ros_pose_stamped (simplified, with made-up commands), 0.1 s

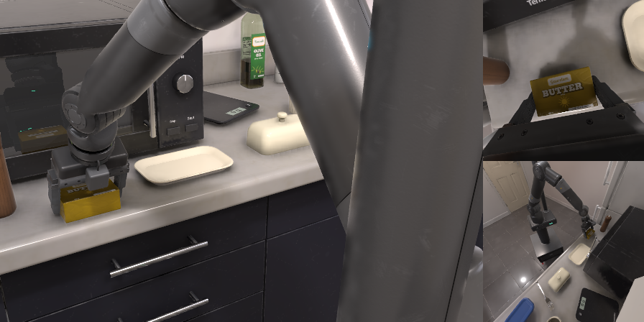R 599 365 22, 41 16 -90, 38 -93 0, 98. Camera -252 258 471, 89 -17 -42, -18 -98 2
pose: {position: {x: 0.5993, y: 0.3652, z: 0.0215}, orientation: {x: -0.956, y: -0.187, z: -0.222, w: 0.043}}
gripper: {position: 0.0980}

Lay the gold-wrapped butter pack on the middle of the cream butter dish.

pose: {position: {x: 0.5993, y: 0.3652, z: 0.0262}, orientation: {x: -0.956, y: -0.187, z: -0.222, w: 0.043}}
gripper: {position: 0.0964}
